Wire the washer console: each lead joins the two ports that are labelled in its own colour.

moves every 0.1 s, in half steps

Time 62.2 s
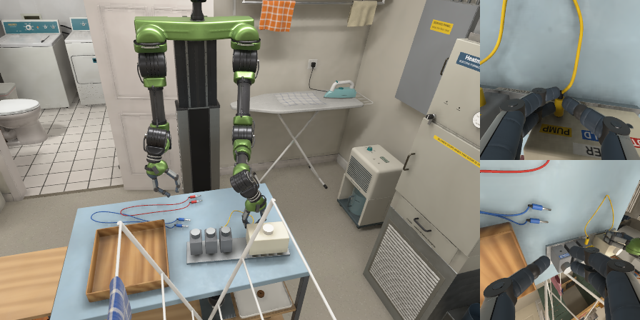C534 R435710504552582475584456530026t500478646i512521647m488521647e406701595 L521742490492599489599509514004t500511642i512492646m488488646e509682580

L501498486
L501498486
L501498486
L503498486
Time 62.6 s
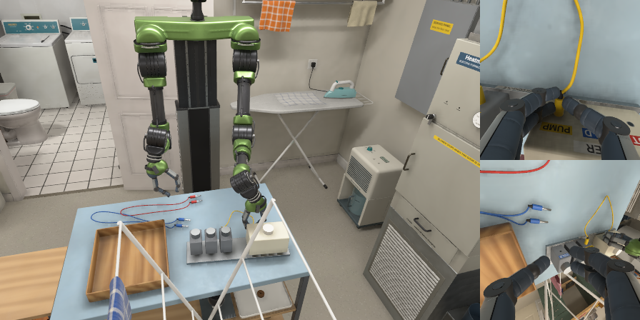C534 R435710505552582475584456530026t500478646i512521647m488521647e406701595 L521742489492599490599509514004t500511642i512492646m488488646e509681579

hold
L502498488
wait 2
R503504505502494502500 L501498496
R508510512501484506500 L500498502
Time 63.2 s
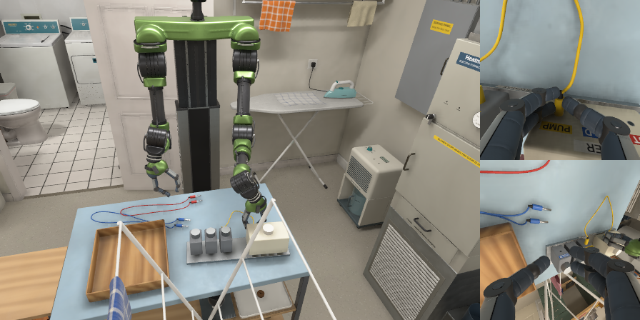C534 R435710505552582476584456530026t500478646i512521647m488521647e406701595 L521742489492599490599509514004t500511642i512492646m488488646e509681578

R514520523504468511500 L499498504
R520530534505454517500 L499498504t500472483
R526538548504438523500 Lt500480489i500518490m500519490
R528546556503428527500 Lt500497499i500501497m500503497
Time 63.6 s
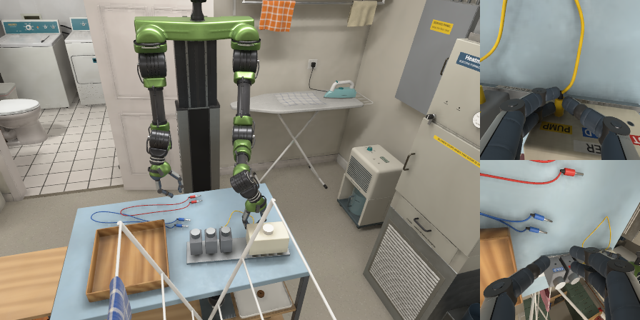C534 R438714509549587489579462547026t500478646i512521647m488521647e406702597 L521742489492599489599509514004t500511642i512492646m488488646e509682580

R533550561500420531500 Lt500509503i500489500m500492500
R533552563498418530500 Lt500511503i500487500m500491500
R535552564494416529500 Lt500512503i500486501m500490501
R535552564490418529500 Lt500507502i500493501m500495501
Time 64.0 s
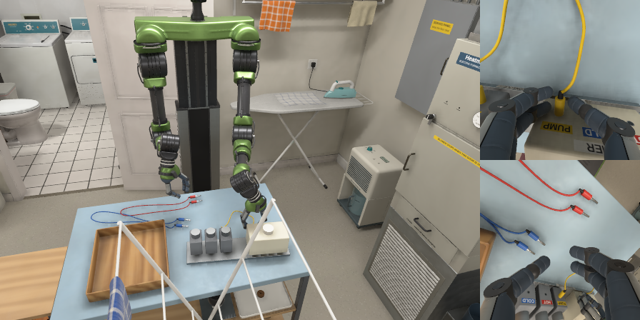C534 R443723519534594507556474579026t500478646i512521647m488521647e405702602 L521742489492599488599509513023t500521645i512480646m488480646e509682580

R534554566487418528500 L501494504t500502500i500498500
R534554566485418528500 L500486508t500499500i500501500m500501500
R536554568481418525500 L500472520
R534552566479418523500 L498460534
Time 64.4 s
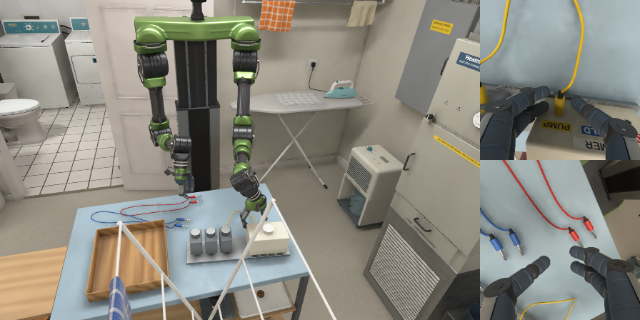C534 R448732530514598511518487597026t500478646i512521647m488521647e402703611 L521741490492599488599509513027t500522646i512478646m488479647e509683581

R531548563478424518500 L495442548498502500500
R526542556479432514500 L493428556
R520532545484448509500 L492418553496504499500
R514524531489464506500 L493414548496504499500
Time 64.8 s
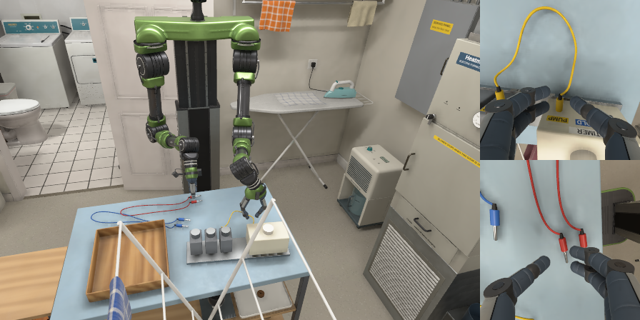C534 R452739538501600503479498598026t500478646i512521647m488521647e395702620 L521730498493599487599509512026t500522646i512479646m488479647e508688588

R509514518493480503500 L494426533496504499500
L496444522496502499500
L498468512
hold
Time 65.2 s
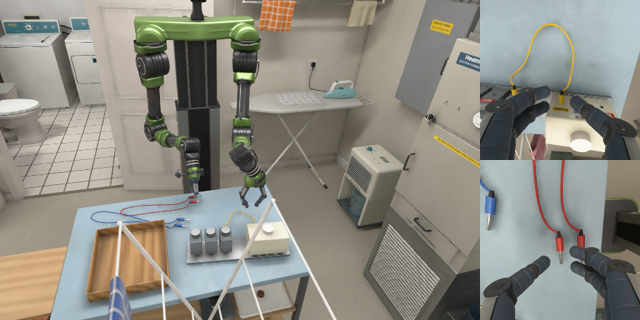C534 R454741540500600500471500596026t500478646i512521647m488521647e393701621 L520720502493599485599509510026t500522646i512479646m488479647e508690591

L500492502
L500496502
hold
R500498502
R500502502
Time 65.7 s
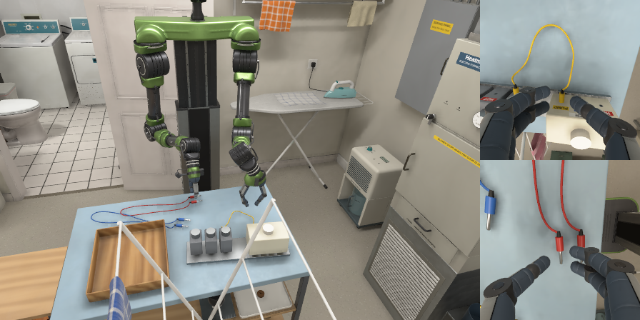C534 R454741540500600500471500596026t500478646i512521647m488521647e393701621 L520720502493599485599509510026t500522646i512479646m488479647e508690591

R498508502
R496522501
R493536503500502500500
R491546502
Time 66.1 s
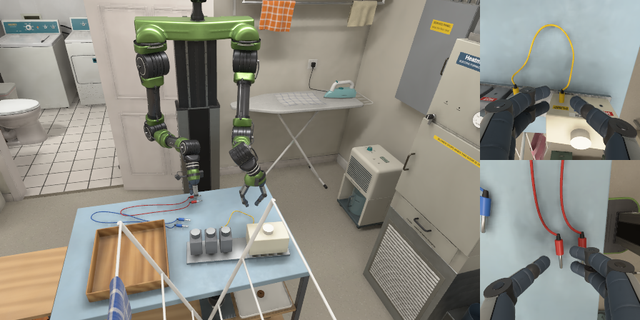C534 R453745540500600500471500596026t500478646i512521647m488521647e392701622 L520720502493599485599509510026t500522646i512479646m488479647e508690591

R492548500
R494544501500502500500
R496536501
R498526502
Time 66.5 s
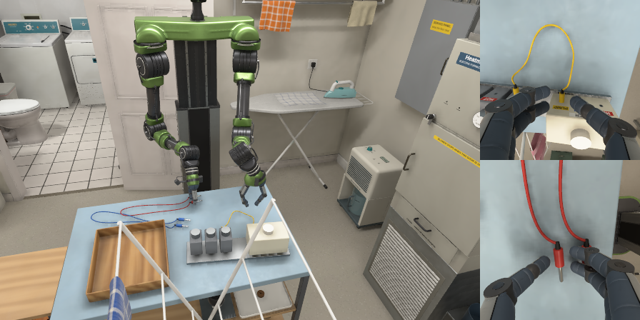C534 R452752540500600500472500596026t500478646i512521647m488521647e392701623 L520720502493599485599509510026t500522646i512479646m488479647e508690591

R500518502
hold
R500506502t500499500
hold
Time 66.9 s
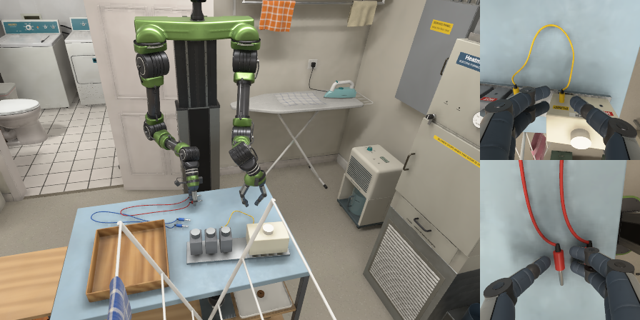C534 R452753540500600500472500596025t500479645i512521647m488521647e391701623 L520720502493599485599509510026t500522646i512479646m488479647e508690591

Rt500504500i500496500m500496500
R500506502500500500500t500505500i500495500m500495500
hold
Rt500505500i500495500m500495500
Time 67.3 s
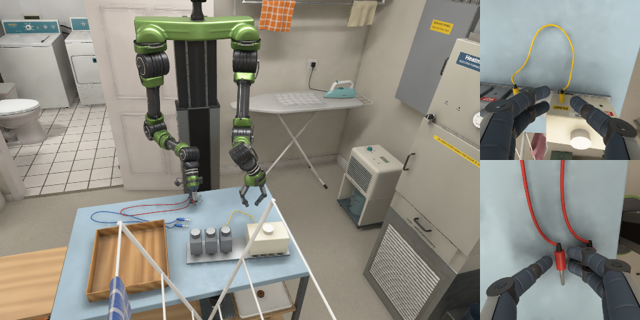C534 R452753540500600499472501596018t500482645i512517646m488517647e391701623 L520720502493599485599509510026t500522646i512479646m488479647e508690591

Rt500505500i500495500m500495500
Rt500505500i500495500m500495500
Rt500505500i500495500m500495500
Rt500505500i500495500m500495500
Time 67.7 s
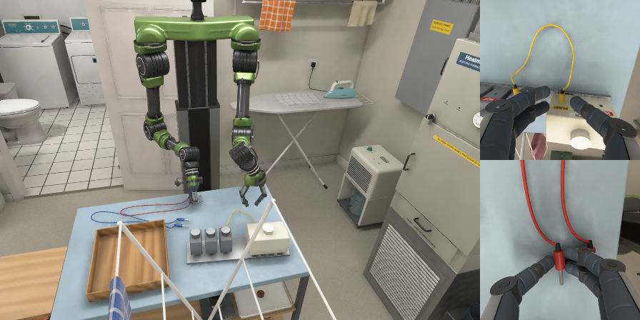C534 R452753540501600499472501596011t500485646i512513647m488513647e391701623 L520720502493599485599509510026t500522646i512479646m488479647e508690591

Rt500501500i500499500m500499500
Rt500509496i500494497m500494497
Rt500516492i500489495m500489495
Rt500521489i500485493m500485493
Rt500519491
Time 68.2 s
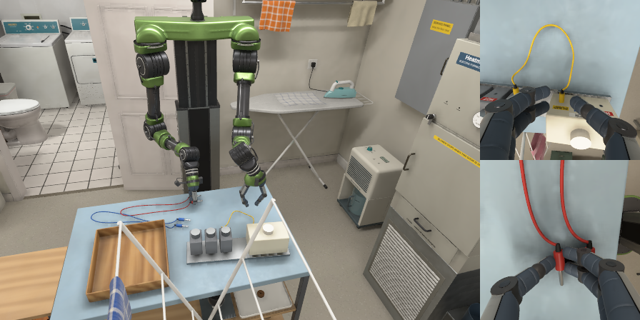C534 R452753540500600499472501596007t500487645i512511646m488511646e391701623 L520720502493599485599509510026t500522646i512479646m488479647e508690591

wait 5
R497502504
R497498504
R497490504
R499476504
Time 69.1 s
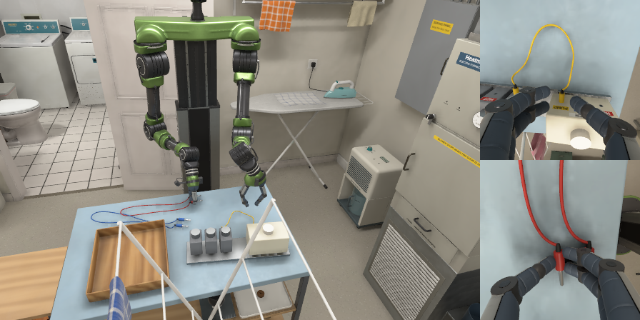C534 R452753540500600500472500596007t500487644i512511646m488511646e391701623 L520720502493599485599509510026t500522646i512479646m488479647e508690591

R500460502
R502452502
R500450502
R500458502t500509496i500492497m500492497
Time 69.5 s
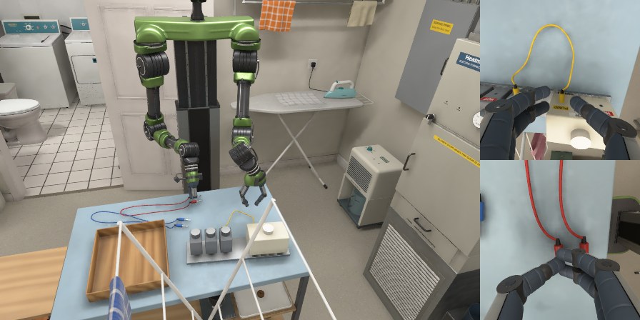C534 R452746540500600500472500596000t500498640i512504643m488504643e392701623 L520720502493599485599509510026t500522646i512479646m488479647e508690591

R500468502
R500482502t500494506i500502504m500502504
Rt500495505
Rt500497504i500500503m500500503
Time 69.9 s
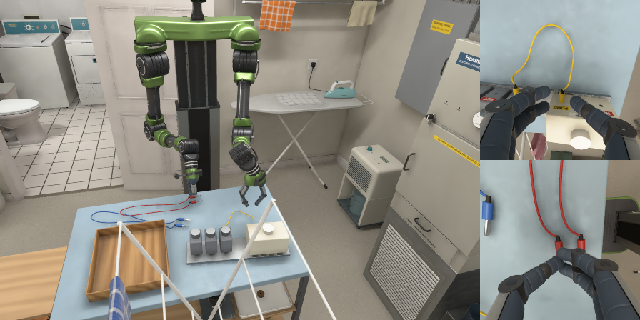C534 R452742540500600500472500596000t500494644i512505646m488505646e392701623 L520720502493599485599509510026t500522646i512479646m488479647e508690591

Rt500501500i500498500m500498500
Rt500504498i500497498m500496498
R500498502t500498499i500503499m500503499
Rt500489500i500512500m500512500
Rt500484501i500516501m500516501
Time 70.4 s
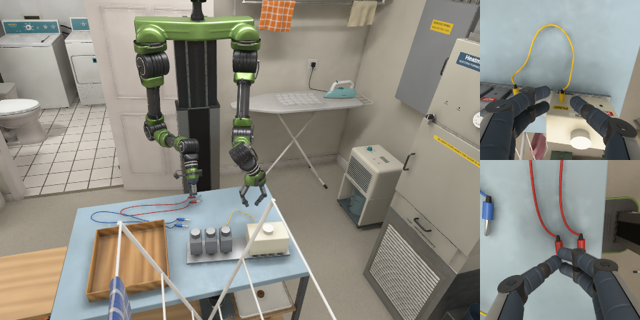C534 R452742540500600500472500596000t500492644i512507646m488507646e392701623 L520720502493599485599509510026t500522646i512479646m488479647e508690591

Rt500486501i500514501m500514501
hold
hold
hold
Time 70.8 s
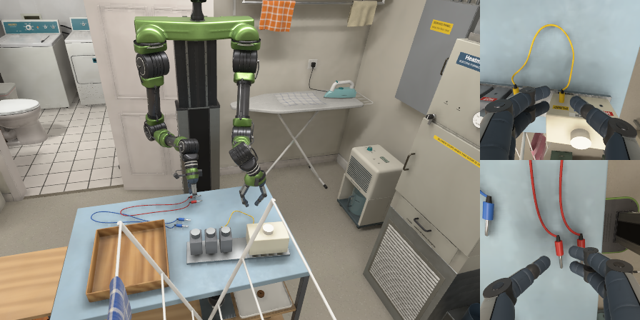C534 R452742540500600500472500596026t500478645i512521647m488521647e392701623 L520720502493599485599509510026t500522646i512479646m488479647e508690591

hold
R500496502
R500494502
R500492502
R500492502
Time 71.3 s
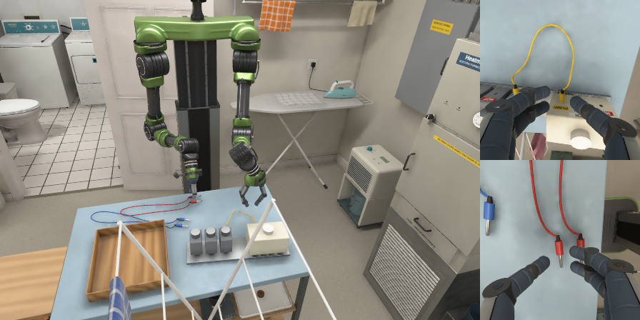C534 R452742540500600500472500596026t500478645i512521647m488521647e392701622 L520720502493599485599509510026t500522646i512479646m488479647e508690591

R500492502
R502492502
hold
hold
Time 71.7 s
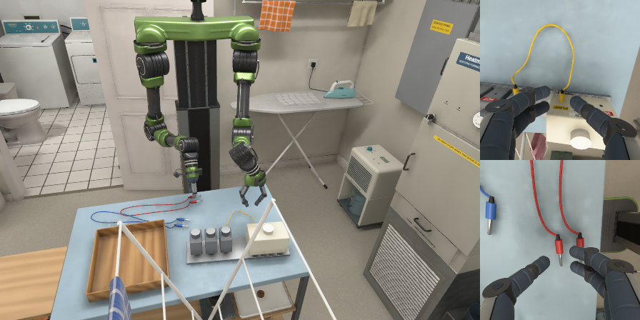C534 R452740540500600500472500596026t500478645i512521647m488521647e392701622 L520720502493599485599509510026t500522646i512479646m488479647e508690591

R500498502
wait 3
R500506502
R500514502
R500530502
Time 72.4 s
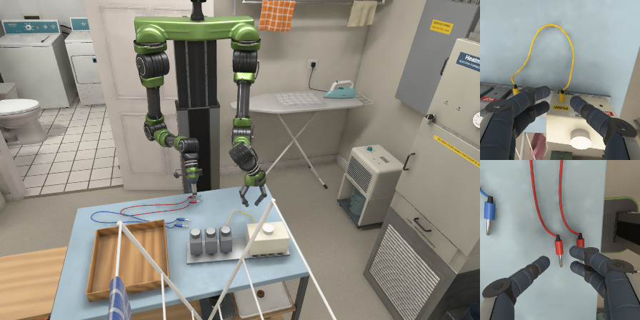C534 R452741540500600500472500596026t500478645i512521647m488521647e392701622 L520720502493599485599509510026t500522646i512479646m488479647e508690591

R500542502
R500552502500498500500
R500552500
R498544502
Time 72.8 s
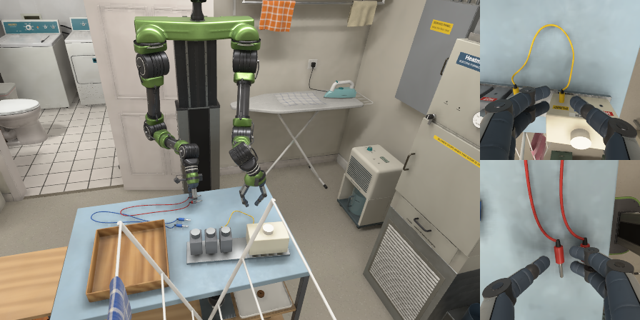C534 R452750540500600500472500596026t500478645i512521647m488521647e392701623 L520720502493599485599509510026t500522646i512479646m488479647e508690591

R498534502
R500522502
R500514502
hold
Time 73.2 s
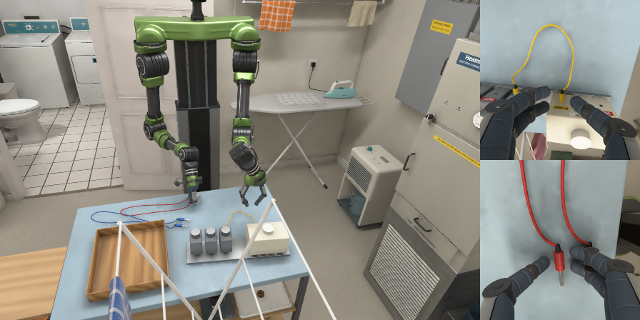C534 R452753540500600500471500596026t500478645i512521647m488521647e391701623 L520719502493599485599509510026t500522646i512479646m488479647e508690591

hold
Rt500505500i500495500m500495500
hold
hold
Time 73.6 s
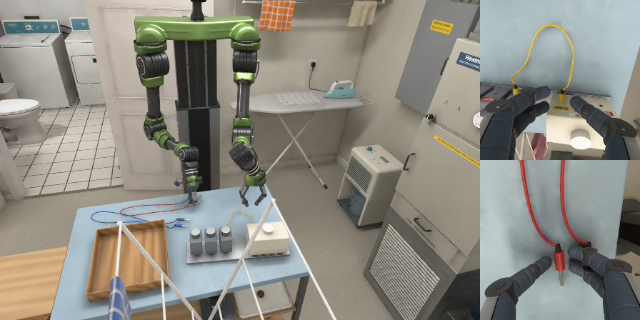C534 R452753540500600500471500596020t500481645i512518647m488518647e391701623 L520720502493599485599509510026t500522646i512479646m488479647e508690591

Rt500505500i500495500m500495500
Rt500505500i500495500m500495500
Ri500495500m500495500
Rt500505500i500495500m500495500
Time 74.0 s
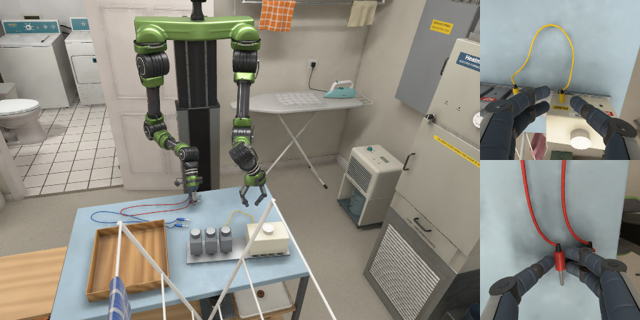C534 R452753540500600499471501596012t500484645i512514647m488514647e391701623 L520720502493599485599509510026t500522646i512479646m488479647e508690591

Rt500505500i500495500m500495500
Rt500501500i500495500m500499500
Rt500507497i500495498m500495498
Rt500515493i500490495m500489495
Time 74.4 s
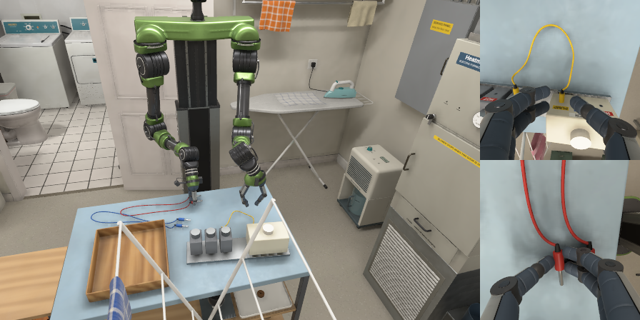C534 R452753540500600499471501596010t500485646i512512647m488512647e391701624 L520720502493599485599509510026t500522646i512479646m488479647e508690591

Rt500521490i500486493m500485493
hold
Ri500486494
Rt500518491
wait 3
R500502502
R500496502
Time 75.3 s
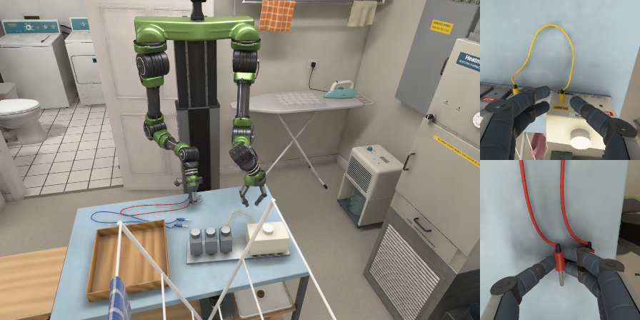C534 R452753540500600500471500596007t500487644i512511646m488511646e391701623 L520720502493599485599509510026t500522646i512479646m488479647e508690591

R500486502
R500470502
R499456504
R499448504
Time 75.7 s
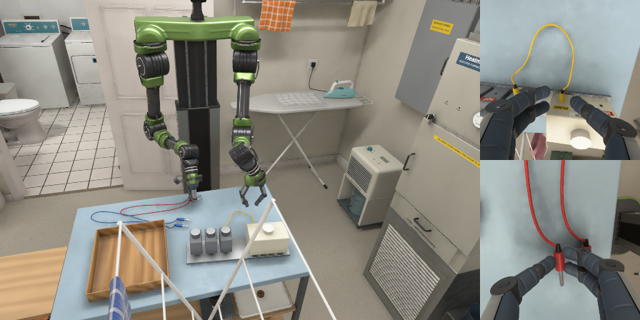C534 R452748540500600500471500596007t500487644i512511646m488511646e391701623 L520720502493599485599509510026t500522646i512479646m488479647e508690591

R499452504
R500462502
R502476500
R500486500
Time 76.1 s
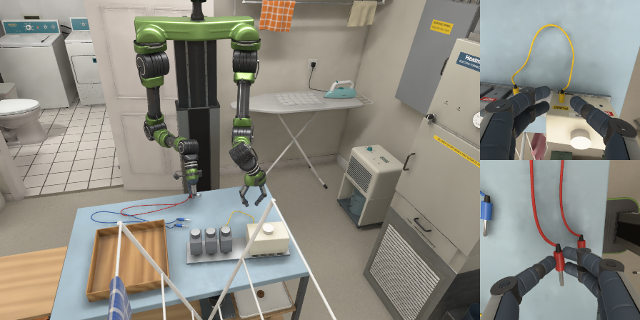C534 R452743540500600500471500596007t500487644i512511646m488511646e392701623 L520720502493599485599509510026t500522646i512479646m488479647e508690591

hold
R500498502
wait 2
R510498502502508500500 L500496492498502502500
R522496502504516501500 L498494479495504505500
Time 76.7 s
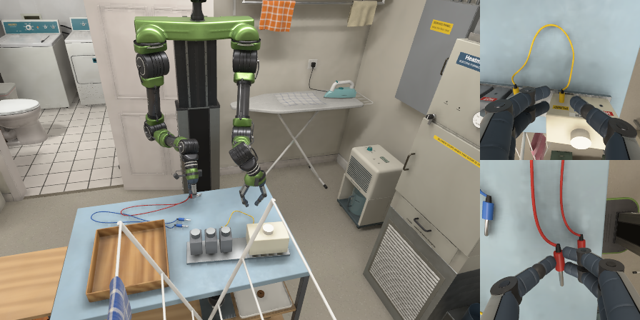C534 R452742540500600500472500596007t500487644i512511646m488511646e392701622 L520720502493599485599509510026t500522646i512479646m488479647e508690591

R545490500510534502500 L496490456491510513500
R564488498514550501500 L496488436488514518500
R583484493518566499500 L495484411485518524500
R592482487523578498500 L495482397483520527500
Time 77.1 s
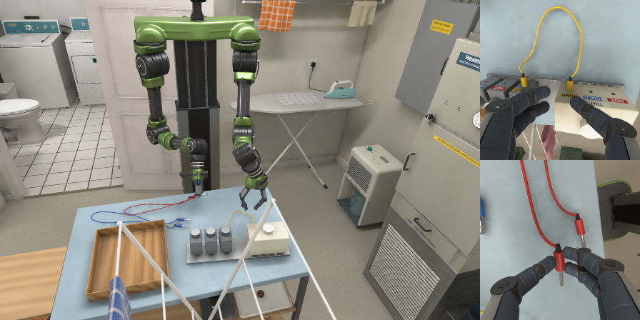C534 R460741540501600507495493600007t500487644i512511646m488511646e399703613 L519718492483597480598518503026t500522646i512479646m488479647e510686585

R589482472525586497500 L493488399482520529500
R578484454525588495500 L495496409485518526500
R560486432524590490500t500517492i500485493m500485493 L494508434488514520500
R543490415523588488500 L496518455491510513500
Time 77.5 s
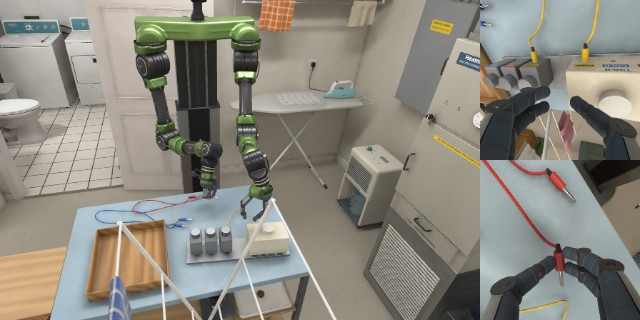C534 R474739534510598518541479589007t500487644i512511646m488511646e415701598 L518717477467591476595531491026t500522646i512479646m488479647e513679576

R523492401521588484500 L496522477
R508494396518588481500 L496520491497502504500
R492496393516590481500 L496512499
R479500394512588480500
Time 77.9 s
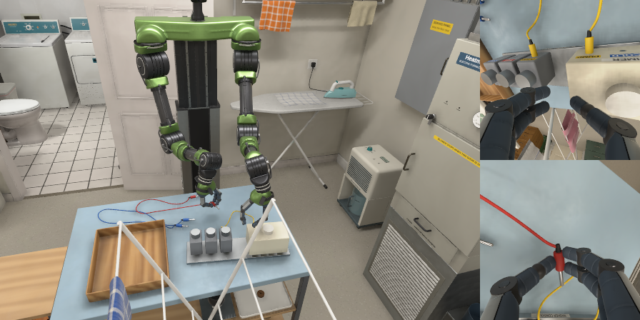C534 R477738517529594520575465556007t500487644i512511646m488511646e423696584 L517721473464590475593534488026t500522646i512479646m488479647e514678575

R473504395510580480500 L499502504
R474508401508570481500
R482512413505552485500
R490514427502536490500
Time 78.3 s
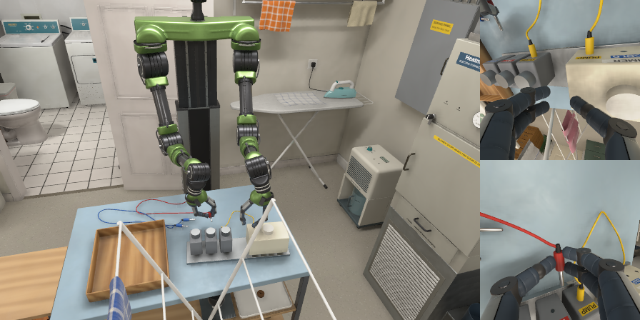C534 R474739502544589511586455523007t500487644i512511646m488511646e422693574 L517721473464590474593534488026t500522646i512479646m488479647e514678575

R496516446
R499512463498510498500
hold
R501502494
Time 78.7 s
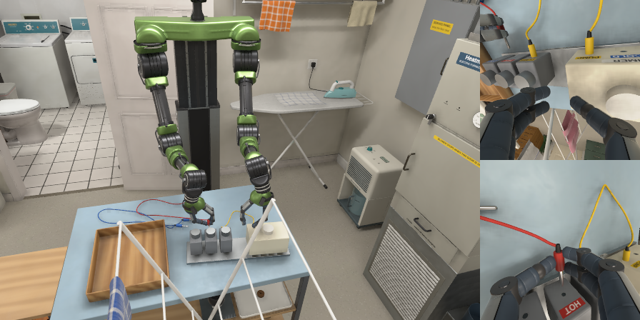C534 R474741493548588506587452512007t500487644i512511646m488511646e423690569 L517721473464590474593534488026t500522646i512479646m488479647e514678575

hold
hold
L500498502
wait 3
L500496502
hold
